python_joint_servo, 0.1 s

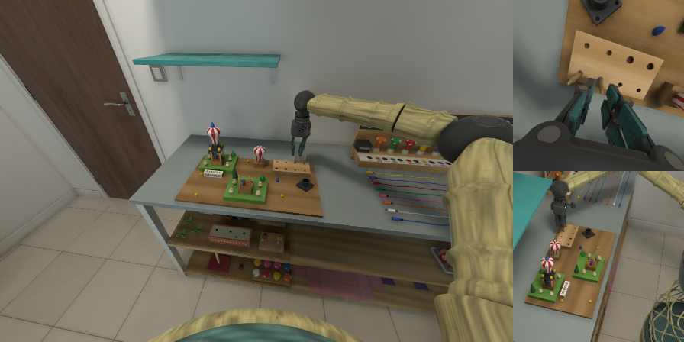R joints 106 35 74 81 104 86 -129, 871 -187 101, 0 0 -100, 13 99 0, 22. Torso joints 514. Camera 136 0 554, 78 1 -62, 1 -100 0
arm.servo_j([1.858, 0.612, 1.292, 1.419, 1.817, 1.504, -2.250])
arm.gripper.move(0.022)
torso.move(0.514)

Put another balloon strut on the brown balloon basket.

arm.servo_j([1.851, 0.614, 1.289, 1.424, 1.812, 1.494, -2.247])
